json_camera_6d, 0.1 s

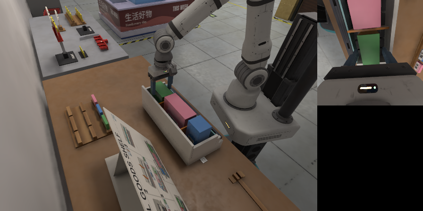R 13 -74 849, -2 72 69, -86 33 -38, 72. Base. Camera 665, 2 -72 -69
{"arm": {"position": [0.013, -0.074, 0.849], "rotation": [0.502, 0.603, -0.619, -0.864, 0.333, -0.377], "gripper": 0.072}, "base": [0.000, 0.000, 0.000]}

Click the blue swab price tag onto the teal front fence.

{"arm": {"position": [0.004, -0.102, 0.820], "rotation": [0.502, 0.603, -0.619, -0.864, 0.333, -0.377], "gripper": 0.069}, "base": [0.000, 0.000, 0.000]}
